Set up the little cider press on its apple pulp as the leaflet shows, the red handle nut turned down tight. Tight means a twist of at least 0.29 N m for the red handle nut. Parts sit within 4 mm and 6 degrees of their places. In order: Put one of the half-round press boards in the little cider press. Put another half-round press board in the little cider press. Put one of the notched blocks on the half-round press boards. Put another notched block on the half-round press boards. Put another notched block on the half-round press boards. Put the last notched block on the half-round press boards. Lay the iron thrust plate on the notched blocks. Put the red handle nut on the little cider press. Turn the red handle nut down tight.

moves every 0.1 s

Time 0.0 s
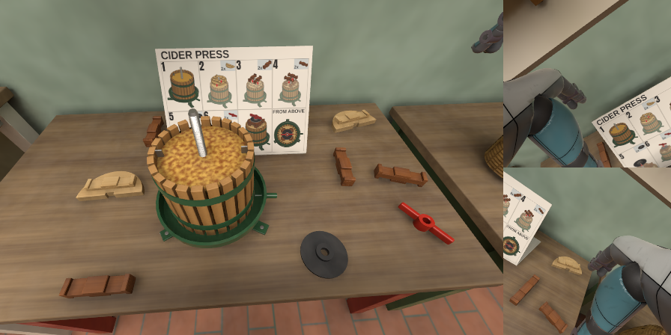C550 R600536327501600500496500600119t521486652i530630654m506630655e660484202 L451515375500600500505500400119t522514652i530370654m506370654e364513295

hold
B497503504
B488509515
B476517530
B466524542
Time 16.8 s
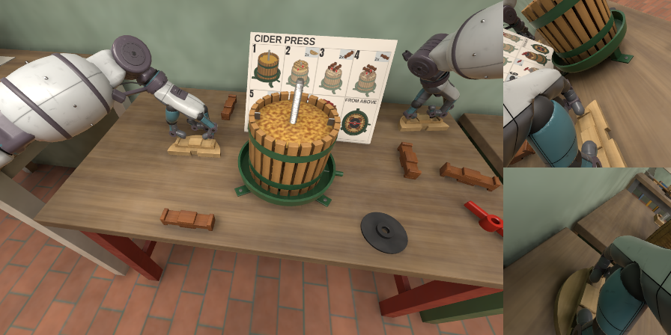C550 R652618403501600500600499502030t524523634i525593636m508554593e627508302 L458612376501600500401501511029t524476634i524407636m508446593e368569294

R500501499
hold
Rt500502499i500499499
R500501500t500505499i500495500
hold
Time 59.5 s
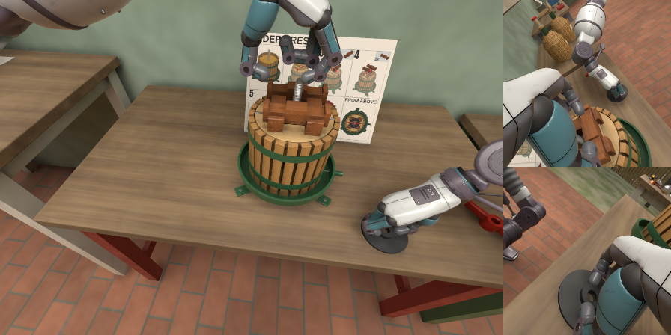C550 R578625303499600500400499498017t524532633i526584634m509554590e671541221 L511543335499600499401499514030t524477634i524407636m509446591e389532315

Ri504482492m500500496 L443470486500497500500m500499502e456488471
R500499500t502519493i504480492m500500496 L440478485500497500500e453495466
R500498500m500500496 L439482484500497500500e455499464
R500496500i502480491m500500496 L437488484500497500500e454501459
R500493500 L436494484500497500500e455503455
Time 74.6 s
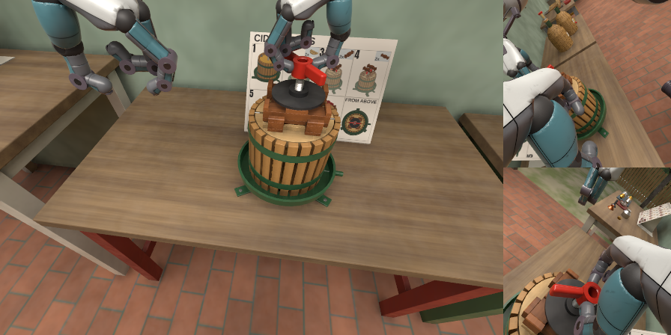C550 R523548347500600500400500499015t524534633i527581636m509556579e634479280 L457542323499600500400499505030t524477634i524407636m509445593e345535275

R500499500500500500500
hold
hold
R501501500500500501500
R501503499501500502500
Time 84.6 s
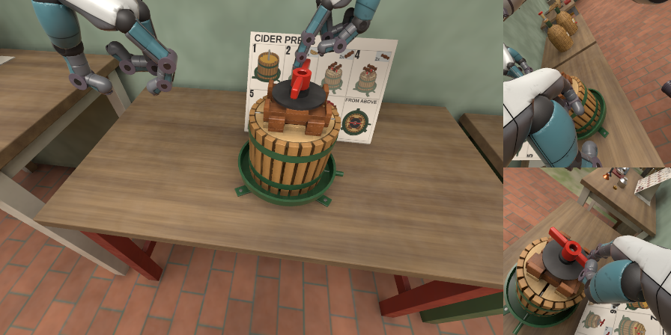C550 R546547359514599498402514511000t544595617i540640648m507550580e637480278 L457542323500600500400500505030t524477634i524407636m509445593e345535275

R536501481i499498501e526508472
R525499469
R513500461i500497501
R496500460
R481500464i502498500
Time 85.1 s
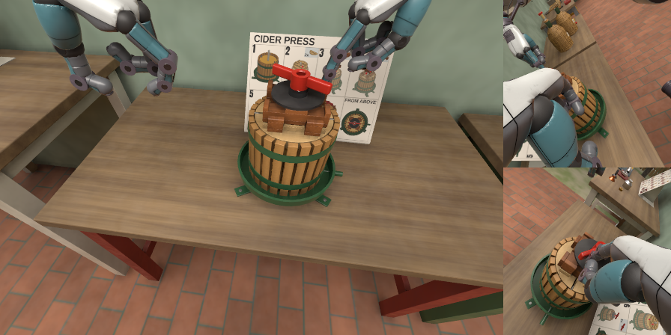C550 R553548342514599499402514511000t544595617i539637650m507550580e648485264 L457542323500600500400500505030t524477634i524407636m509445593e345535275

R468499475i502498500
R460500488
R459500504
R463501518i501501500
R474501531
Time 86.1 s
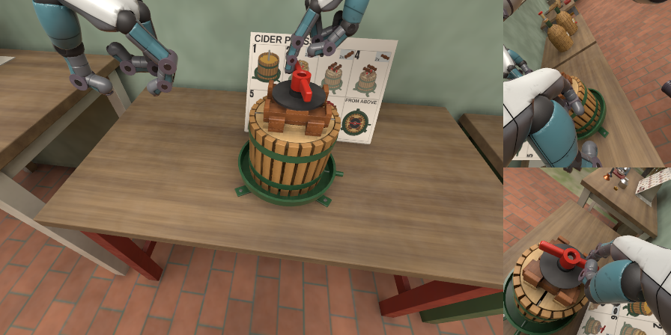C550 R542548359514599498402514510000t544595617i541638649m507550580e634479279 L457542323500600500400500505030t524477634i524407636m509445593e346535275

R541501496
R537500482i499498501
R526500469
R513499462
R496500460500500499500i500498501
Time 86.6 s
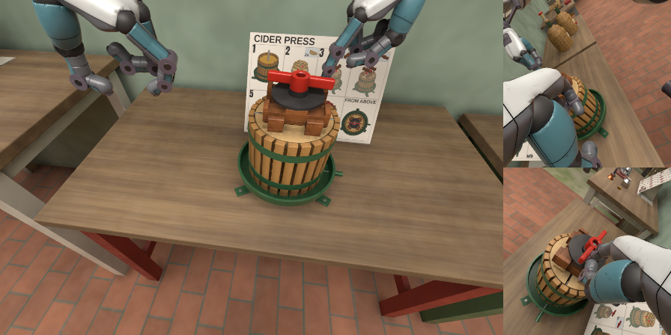C550 R554548346514599499402514511000t544595617i539636650m507550580e647486266 L457542323500600500400500505030t524477634i524407636m509445593e345535275

R482500463
R469500474i501499500
R461500487i502500500
R459500503
R463501517i502503499
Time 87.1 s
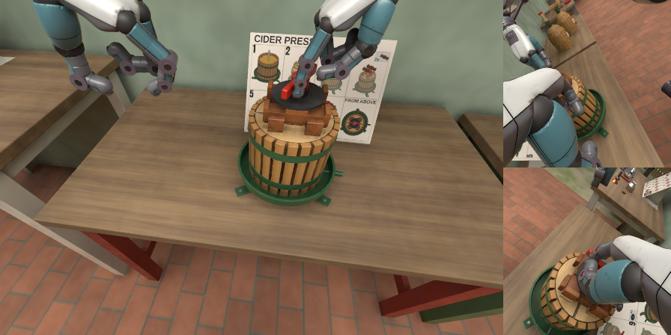C550 R538548339515599498402515511000t544595617i540634651m507550580e643480268 L457542323499600500400499505030t524477634i524407636m509445593e345535275

R474501531
R486501538i500503498
R499501536i499503499
R508501530i499502499
R512500520
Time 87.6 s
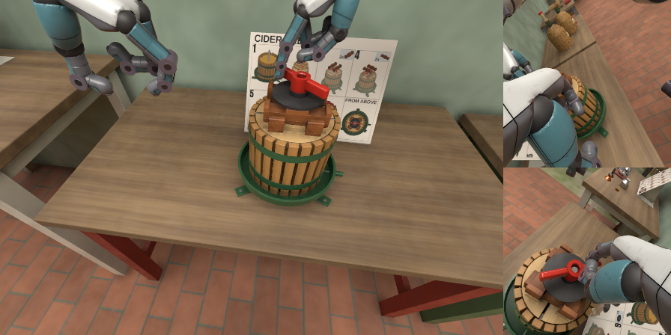C550 R535549356515599498402515511000t544595617i541638649m507550580e633478280 L457542323499600500400499505030t524477634i524407636m509445593e345535275

R511500513i498500500
R507500506i498499500
Ri498498501
hold
hold
Ri499497501
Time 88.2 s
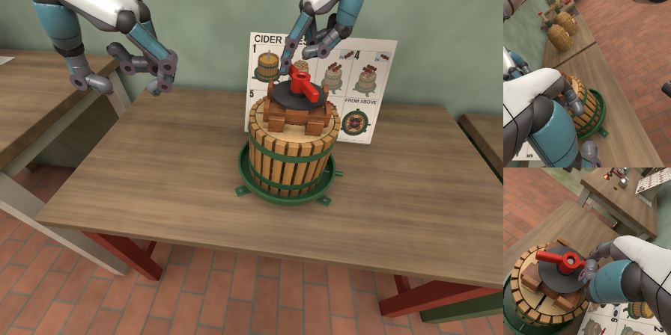C550 R537549358514599498402515511000t544595617i540638649m507550580e634479281 L457542323500600500400500505030t524477634i524407636m509445593e345535275

R501500501
R503500503i499497502
R505499504i499497502
R506499504
R506500503
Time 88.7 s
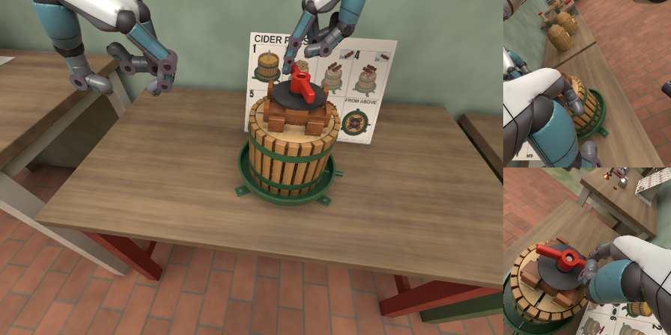C550 R539548359514599498402515511000t544595617i540637650m507550580e634480281 L457542323500600500400500505030t524477634i524407636m509445593e345535275

R506501503i499497501
R506501503i499497501
R507500502
R507500502
R507500502i499495502
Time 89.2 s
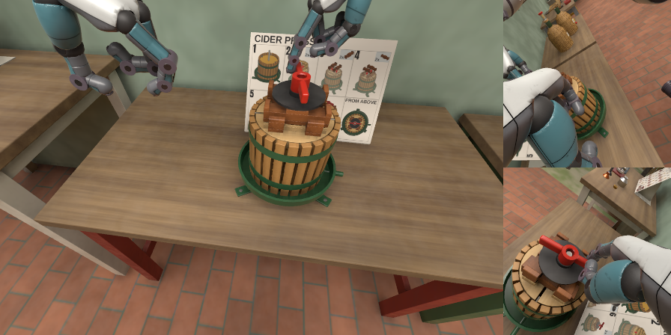C550 R541548360514599498402515511000t544595617i541640648m507550580e635481280 L457542323500600500400500505030t524477634i524407636m509445593e346535275

R507500502i498494502
R508500501i498493503
R508501501i498491503
R509501501i497490504
R509501500i497489504
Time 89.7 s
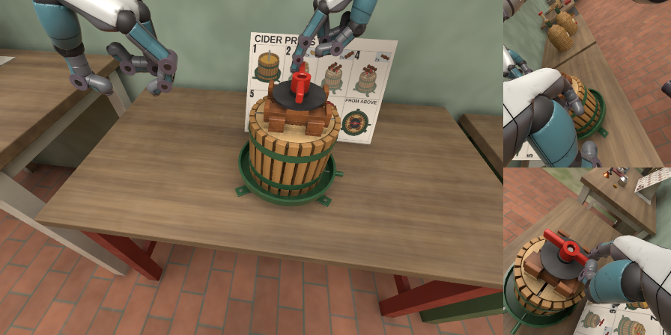C550 R544548360515599498402515511000t544595617i541642647m507550580e637481279 L457542323500600500400500505030t524477634i524407636m509445593e346535275

R510500500i497487504
R510500500i497486505
R500500501
Ri497482506
Ri498485505
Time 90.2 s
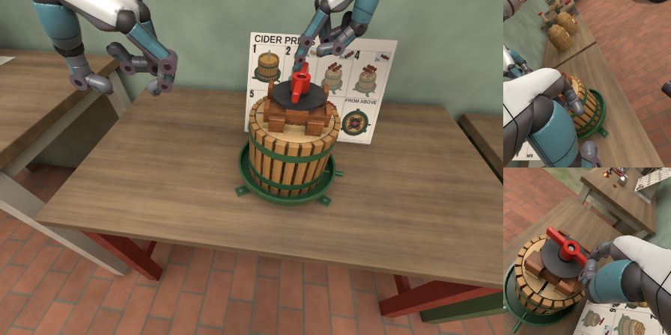C550 R544548360515599498402515511000t544595617i540638649m507550580e637481279 L457542323500600500400500505030t524477634i524407636m509445593e346535275

R504501501i498486505
Ri499486505
hold
R503501501i498485505
R498501500
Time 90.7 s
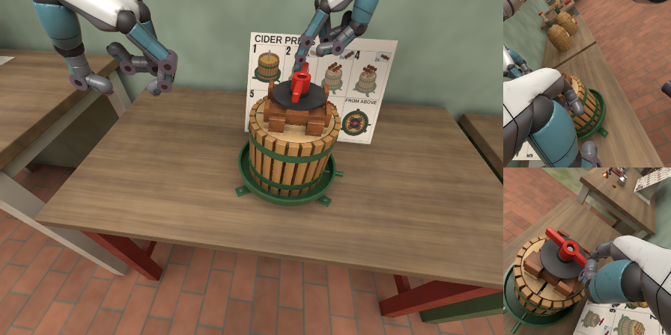C550 R544548361514599498402514511000t544595617i540637649m507550580e637482279 L457542323500600500400500505030t524477634i524407636m509445593e346535275

R494499499501500500500i498485505
R492494498
R495488497
R504480492500499501500i500494501
R515473485500499503500i500497500
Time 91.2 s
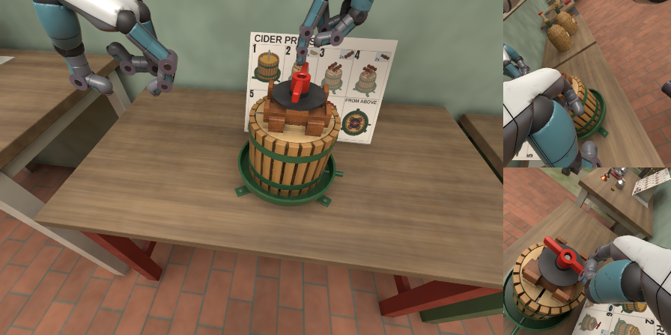C550 R543542358513599499402513511000t544595617i538624653m507550580e636479278 L457542323500600500400500505030t524477634i524407636m509445593e346535275

R526464477500500505500i501501499
R532457472500500506500i501510497
R534456470500500506500i501510497
R533462471500500506500i501508498
R526477478500500504500
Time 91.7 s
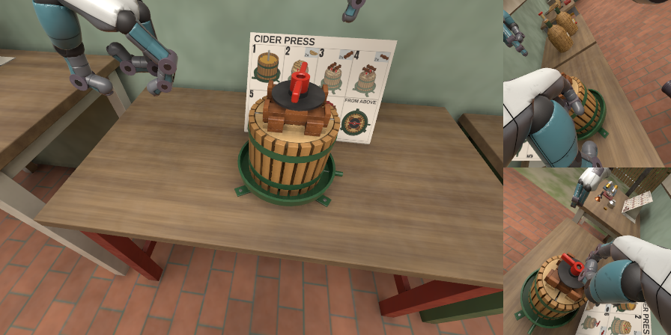C550 R556524346504600501401504511000t544595617i540635650m507550580e650485260 L457542323500600500400500505030t524477634i524407636m509445593e345535275

R518492485499500503500
R509500493
hold
hold
hold
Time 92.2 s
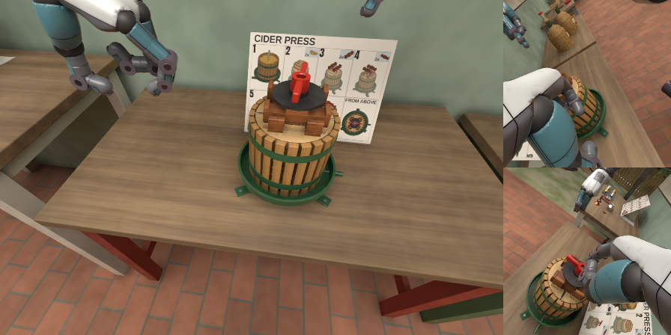C550 R561522341501600501401501511000t544595617i540636650m507550580e654489255 L457542323500600500400500505030t524477634i524407636m509445593e345535275

hold
hold
hold
hold
hold
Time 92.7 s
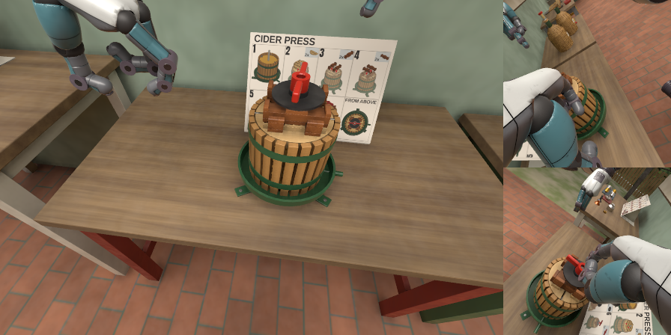C550 R560522341501600500401501511000t544595617i540636650m507550580e654488255 L457542323500600500400500505030t524477634i524407636m509445593e345535275

hold
hold
hold
hold
hold
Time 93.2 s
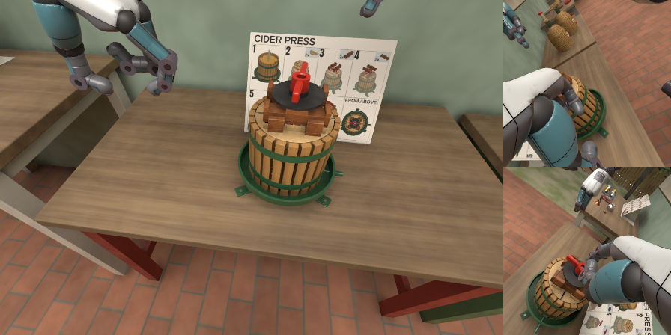C550 R560522341501600500401501511000t544595617i540636650m507550580e654488255 L457542323500600500400500505030t524477634i524407636m509445593e345535275

done
